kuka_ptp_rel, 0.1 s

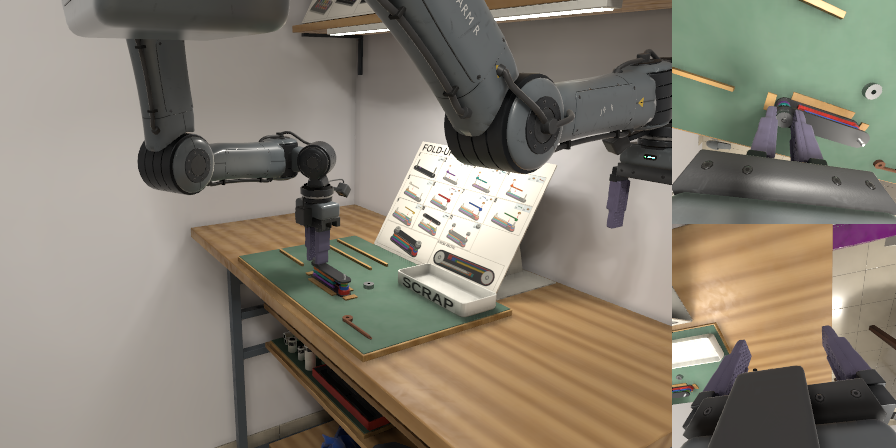R joints 39 -3 -5 61 2 -100 3, 637 -194 224, 0 0 -100, 0 -100 0, 94. L joints -1 0 29 90 -71 -90 -129, 370 347 62, 0 0 -100, 15 -99 0, 21. Torso joints 649. Base. Camera -161 -628 452, 49 83 -28, 86 -51 0

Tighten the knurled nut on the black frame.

R: PTP_REL {A1 0.04, A2 -0.01, A3 0.00, A4 -0.05, A5 0.00, A6 0.02, A7 0.01}
L: PTP_REL {A1 0.11, A2 0.04, A3 0.04, A4 -0.11, A5 -0.09, A6 0.05, A7 -0.12}
L: GRIP(34.7)
